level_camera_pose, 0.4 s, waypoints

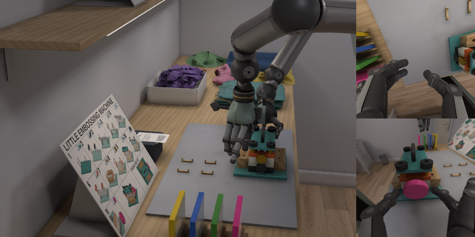R 297 686 1657, -17 35 -92, -98 0 18, 67, tips 0 -43 145, 23 102 129, 0 41 146, -23 101 131. L 175 587 1310, 0 100 0, 53 1 85, 33, tips 0 26 145, 23 -24 146, 0 -25 146, -23 -103 129. Base. Camera 765, 0 35 94, 100 1 0
R574671664483535408402500518067t500500500i500500500m500500500r500500500 L544647578500600500553501585033t500500500i500500500m500500500r500500500 B500500500

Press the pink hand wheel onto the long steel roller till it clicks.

R579666676483541410402500518075t500496500i500499500m500504500r500502498 Li500499500
